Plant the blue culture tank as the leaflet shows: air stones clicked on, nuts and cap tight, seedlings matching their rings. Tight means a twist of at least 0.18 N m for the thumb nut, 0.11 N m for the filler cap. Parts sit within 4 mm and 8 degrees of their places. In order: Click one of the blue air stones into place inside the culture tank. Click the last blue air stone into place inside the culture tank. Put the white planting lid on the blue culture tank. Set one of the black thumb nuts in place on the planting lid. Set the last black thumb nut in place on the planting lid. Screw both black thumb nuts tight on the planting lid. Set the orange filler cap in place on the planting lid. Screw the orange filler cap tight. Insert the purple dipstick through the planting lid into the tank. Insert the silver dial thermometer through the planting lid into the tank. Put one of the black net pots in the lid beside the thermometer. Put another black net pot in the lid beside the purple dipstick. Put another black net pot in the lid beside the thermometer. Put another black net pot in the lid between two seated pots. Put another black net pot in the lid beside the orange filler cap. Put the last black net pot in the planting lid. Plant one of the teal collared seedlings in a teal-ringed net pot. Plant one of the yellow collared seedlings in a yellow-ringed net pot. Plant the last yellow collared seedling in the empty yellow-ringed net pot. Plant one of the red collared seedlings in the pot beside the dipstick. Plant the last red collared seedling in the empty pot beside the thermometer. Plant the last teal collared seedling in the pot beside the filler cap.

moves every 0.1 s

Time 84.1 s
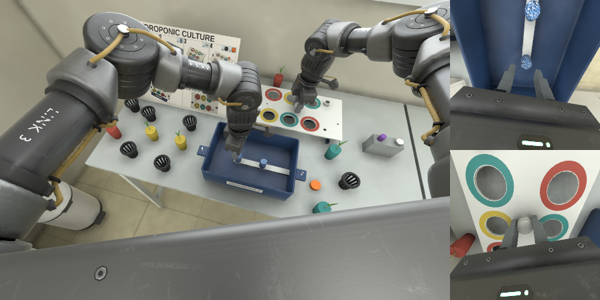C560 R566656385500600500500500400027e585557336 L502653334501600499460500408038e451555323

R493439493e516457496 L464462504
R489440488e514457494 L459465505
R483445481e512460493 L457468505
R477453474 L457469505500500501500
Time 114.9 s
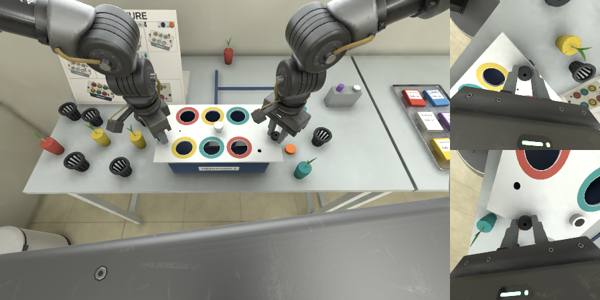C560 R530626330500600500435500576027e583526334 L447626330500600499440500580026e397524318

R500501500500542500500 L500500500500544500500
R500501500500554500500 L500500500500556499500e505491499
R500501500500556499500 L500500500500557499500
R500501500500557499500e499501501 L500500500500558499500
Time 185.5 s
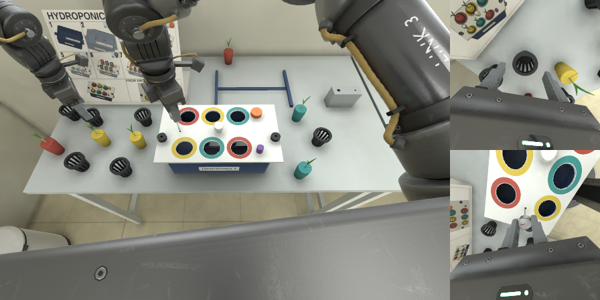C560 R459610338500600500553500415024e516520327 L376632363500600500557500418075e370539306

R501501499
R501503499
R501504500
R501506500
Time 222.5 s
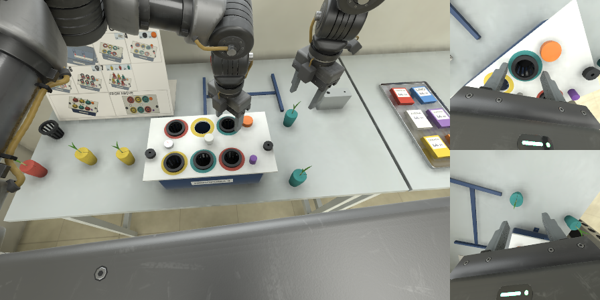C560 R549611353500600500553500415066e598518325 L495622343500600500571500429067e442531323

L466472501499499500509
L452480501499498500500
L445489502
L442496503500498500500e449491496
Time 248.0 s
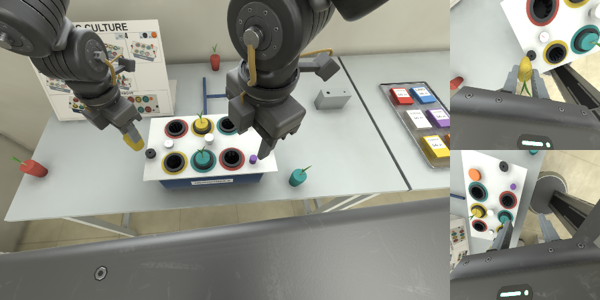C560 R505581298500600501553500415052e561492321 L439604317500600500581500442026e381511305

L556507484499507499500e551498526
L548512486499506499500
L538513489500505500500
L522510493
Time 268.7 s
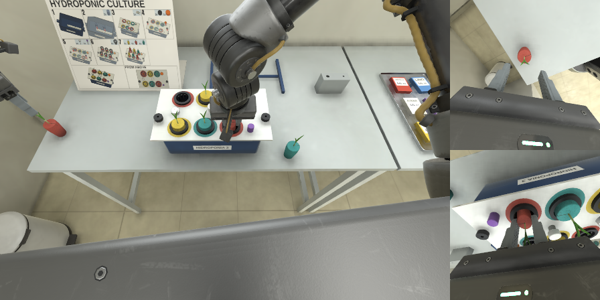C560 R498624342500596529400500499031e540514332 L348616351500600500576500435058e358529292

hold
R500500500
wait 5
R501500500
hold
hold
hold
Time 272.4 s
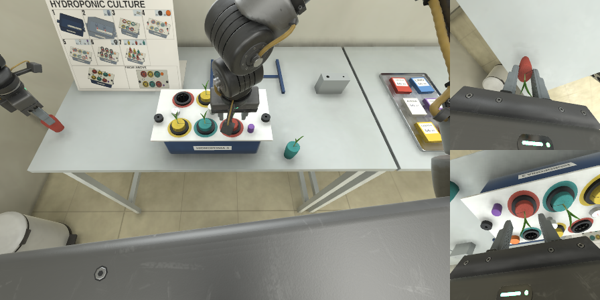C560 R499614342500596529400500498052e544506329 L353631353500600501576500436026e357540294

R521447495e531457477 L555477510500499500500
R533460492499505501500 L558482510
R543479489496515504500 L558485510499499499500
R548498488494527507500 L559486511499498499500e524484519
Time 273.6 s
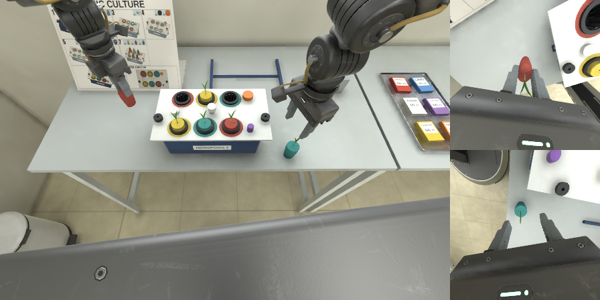C560 R542613329500600503467497594058e594512324 L420613364500600500580500440026e389526315

R512511496496516500500 L558490510500499499500e548488515
L557490510
R499499499500500500500 L557490510500499500500
R499499500 L555493510500499500500
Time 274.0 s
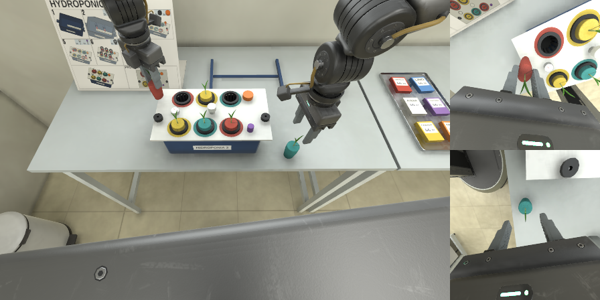C560 R546616328500600500481500598058e598515324 L444609368500600500581500441026e409522320

L549498509500499500500
L536500507
L518501503
hold
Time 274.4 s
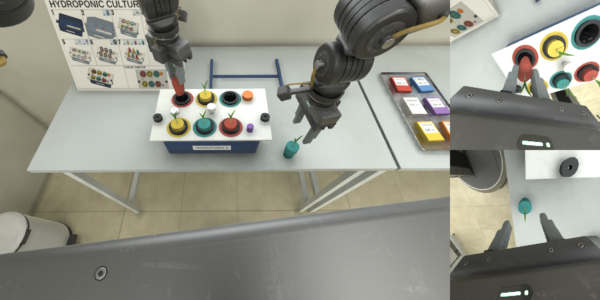C560 R545616328500600500481500598058e597515324 L458609371500600499581500442026e422524322

hold
hold
L499514499
L500527499501500500500
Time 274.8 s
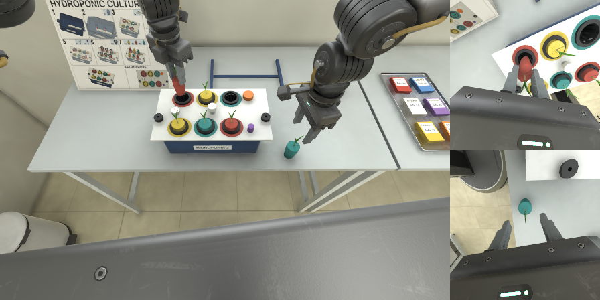C560 R546616328500600500481500598058e598515324 L458610371500600500581500441026e422525323

L499535499
L499532500
L499525499
L500518499500500500526
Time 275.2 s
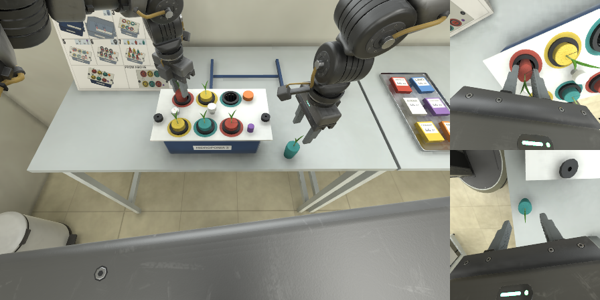C560 R546616328500600500481500598058e598515324 L458623370501600500581500442026e421533324

L501510500
hold
hold
hold
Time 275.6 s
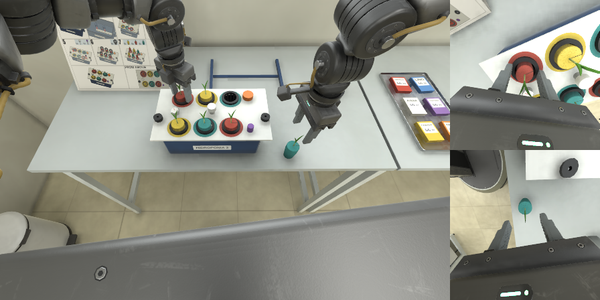C560 R546616328500600500481500598058e598515324 L458625371500600500581500442052e421535325

hold
hold
hold
R501518500
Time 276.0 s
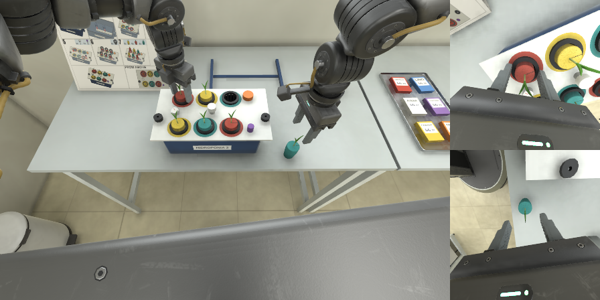C560 R545616329500600500481500598058e598515324 L458625371500600500581500442052e421535325

R501535500500501500500e499532513
R502546500e500546515
R501544501e500544513
R501536500
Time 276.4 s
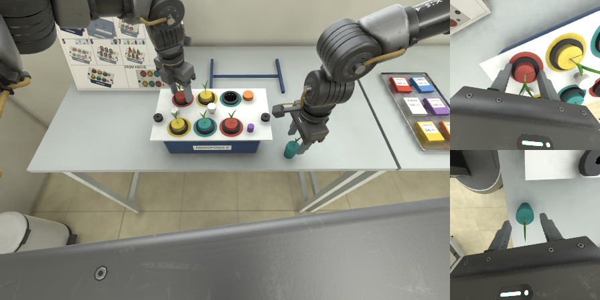C560 R546633328500600500482500598058e597530329 L458625370500600500581500442052e421535325

R500524500501500500464
R500513499
R500505500
R500501500
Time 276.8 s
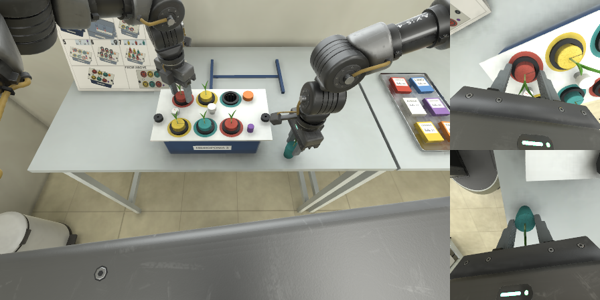C560 R546638329500600500482500598034e597536331 L458625371501600500581500442052e421535325

R500501500
hold
hold
hold
hold
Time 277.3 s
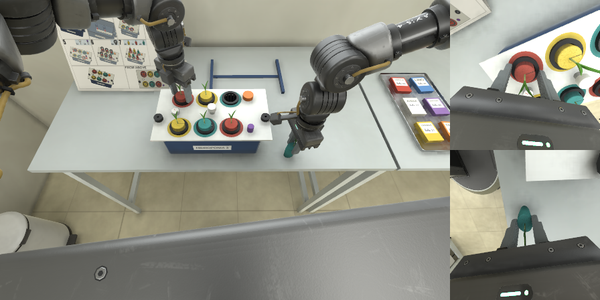C560 R546638329500600500482500598026e597536331 L458625371500600500581500442052e421535325

R500501500500500500493
R500501500500500500504
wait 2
R500490500 L500490500
R500478500 L499478499
R498462502 L497464494
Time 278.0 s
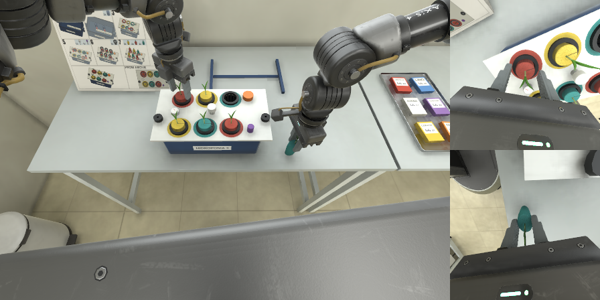C560 R546633328500600500482500598026e597533329 L458620370501600500581500442052e421532324

R495453503500501500500 L493458486
R490447507500502500500e496459489 L486460476
R485450512499503500500e490460491 L480468468e466465483
R477457519 L475479461e462469481
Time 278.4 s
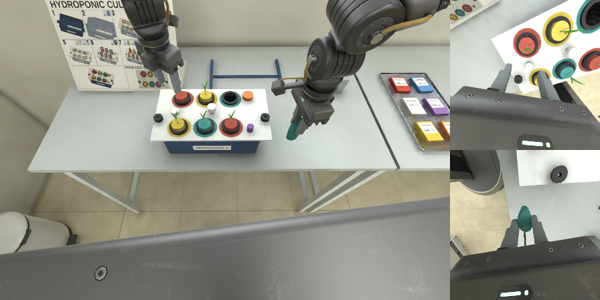C560 R542614332500600500484500599026e597519326 L452606361500600501581500442052e411520320

R470464526500502499500 L473487457
R464474531500502499500 L473497455
R459484534500502500500 L474505458
R458494535500502500500 L480516469
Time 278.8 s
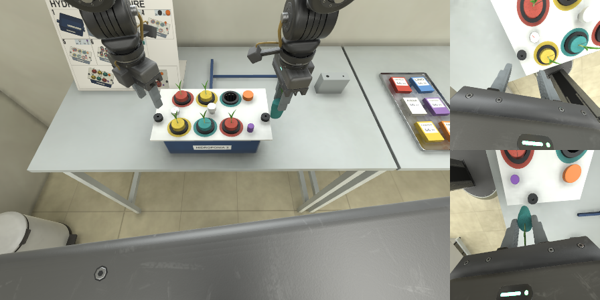C560 R528604345501600499487501599026e584511328 L442605345501600501581500442052e395514313

R458500536501502500500 L488523480
R459503536501502500500 L496518491
R459505536501502501500 L499508497499500501500
R459507536501502501500
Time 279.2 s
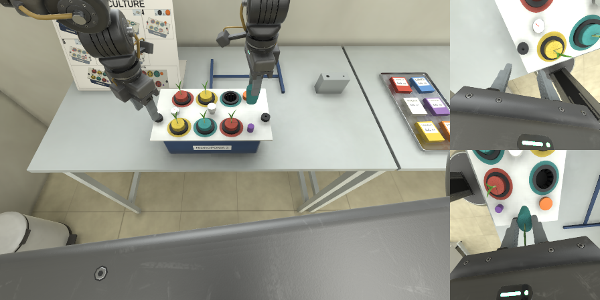C560 R512605358501600499490501599026e566513333 L440610341500600500581500442052e390518313

R460508535501502500500
R465510530501502500500 L500500499
R471511524501502500500
R484508514
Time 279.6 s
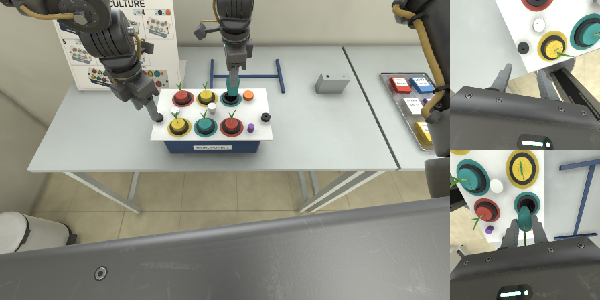C560 R499609369501600499492501600026e548519335 L440611341500600500581500442052e391518313

R495504506
hold
hold
hold
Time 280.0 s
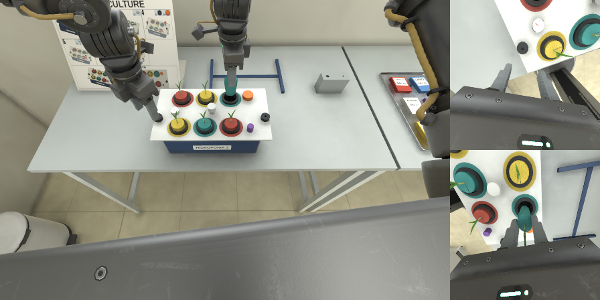C560 R498609370500600500492500600026e545520336 L440610341500600500581500442052e390518313

R500513500
R501525500
R502533499
R501531500
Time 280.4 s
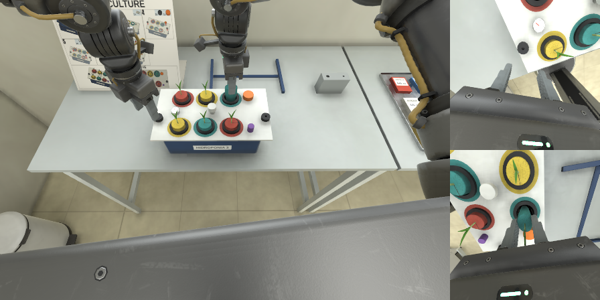C560 R499619370501600500493500600026e546525337 L440610341500600500581500442052e390518313

R501525500e497512503
R500518500500500500526e497509502
R499510499
hold
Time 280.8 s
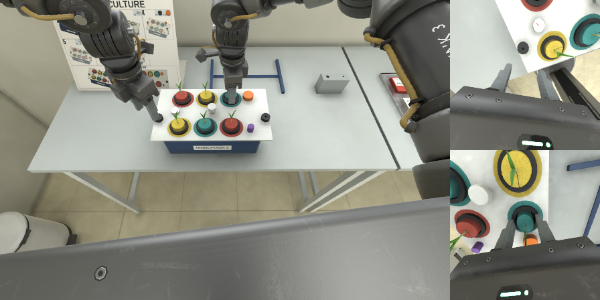C560 R498625370501600500493500600048e545530338 L440611341500600500581500442052e391518313

hold
R501500500
hold
hold
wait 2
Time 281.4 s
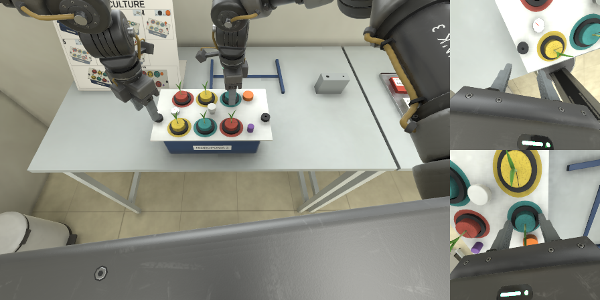C560 R498625370501600500493500600052e545530338 L440611341500600500581500442052e391518313

hold
R500489500
R500477500
R500462499
R501453497
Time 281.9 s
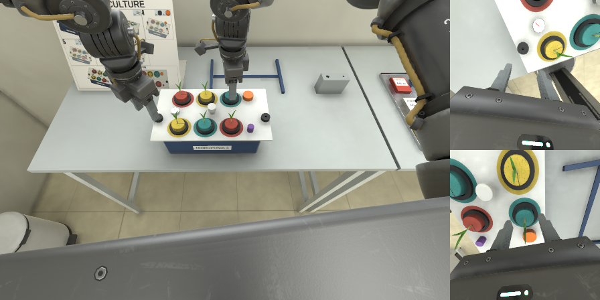C560 R499618370501600500493500600052e545525337 L440611341500600500581500442052e390518313

R502446494
R503447491
R504448485
R506451479
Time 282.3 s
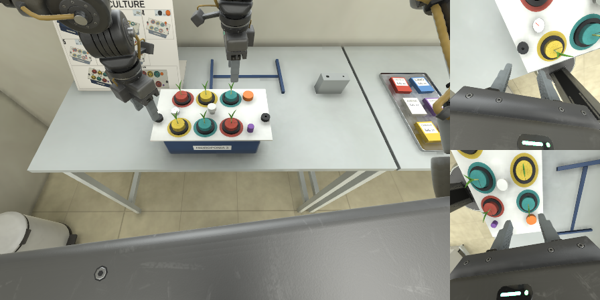C560 R500597367500600500493500600052e549511332 L440611341500600500581500442052e391518313

R509460469
R512470461e525468483
R515484453e529474485
R515497450e529485490
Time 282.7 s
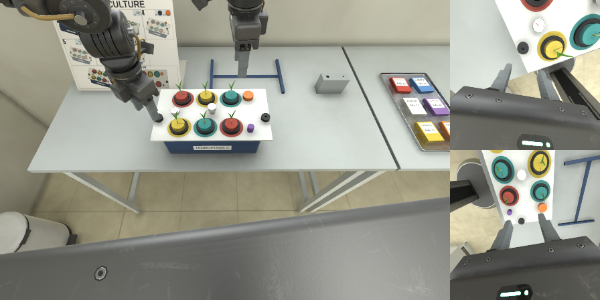C560 R504584353501600501492499600052e558499326 L440611341500600500581500442052e390518313

R515509448e528497496
R515514449499500501500e524501498
R515517450
R514518451
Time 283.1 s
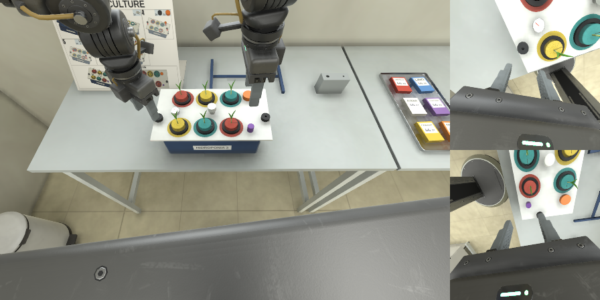C560 R509589333500600501493499600052e568498324 L440611341500600500581500442052e390518313

R512520458
R509518468
R505512481
hold
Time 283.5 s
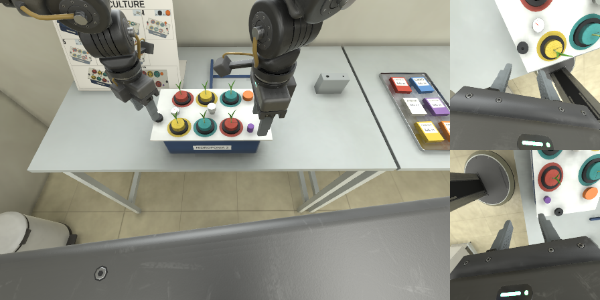C560 R513595320500600500493500600052e570501326 L440611341500600500581500442052e390518313

hold
hold
hold
hold
